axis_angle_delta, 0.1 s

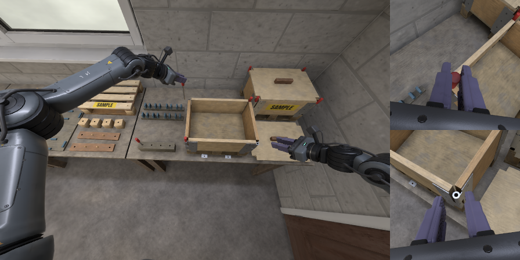R 490 -341 317, 50 50 -71, 71 -71 0, 30. L 757 128 403, 50 -56 -66, -74 -67 0, 15. Base. Head 6 62. Camera 224 7 866, 47 5 -88, 11 -99 0

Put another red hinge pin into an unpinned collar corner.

right position: 0.0 0.0 0.0
left position: 2.5 -1.9 0.1; rotation: 0.04 -0.18 0.98 1.9; gripper: 0.0
base: 0.0 0.0 0.0
head: 0.1 0.0
